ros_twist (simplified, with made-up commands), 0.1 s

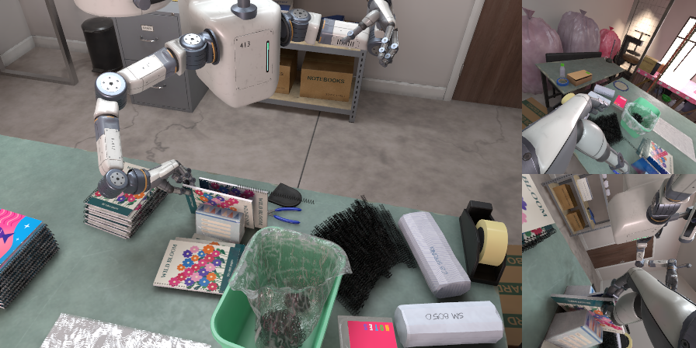R 331 -343 139, 32 61 -73, -63 71 32, 1, tips 14 38 124, 22 53 124, 5 55 125, -10 43 56, -22 42 51. L 433 127 483, 13 -79 -60, -98 -18 3, 96, tips 15 12 123, 21 -106 124, 4 -106 125, -13 -107 122, -28 -104 102. Camera 1192 -614 977, -64 38 -66, 50 86 0

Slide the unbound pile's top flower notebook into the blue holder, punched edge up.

right_twist: {linear: {x: -0.013, y: -0.004, z: -0.014}, angular: {x: 0.07, y: -0.05, z: -0.01}}
right_gripper: {position: 0.000}
right_thumb: {thumb_x: 0.000, thumb_y: 0.000, thumb_z: 0.000}
right_index: {index_x: 0.000, index_y: 0.000, index_z: 0.000}
right_middle: {middle_x: 0.000, middle_y: 0.000, middle_z: 0.000}
right_ring: {ring_x: 0.000, ring_y: 0.000, ring_z: 0.000}
right_little: {little_x: 0.000, little_y: 0.000, little_z: 0.000}
left_twist: {linear: {x: 0.000, y: 0.000, z: 0.000}, angular: {x: 0.00, y: 0.00, z: 0.00}}
left_gripper: {position: 0.096}
left_thumb: {thumb_x: 0.000, thumb_y: 0.000, thumb_z: 0.000}
left_index: {index_x: 0.000, index_y: 0.000, index_z: 0.000}
left_middle: {middle_x: 0.000, middle_y: 0.000, middle_z: 0.000}
left_ring: {ring_x: 0.000, ring_y: 0.000, ring_z: 0.000}
left_little: {little_x: 0.000, little_y: 0.000, little_z: 0.000}
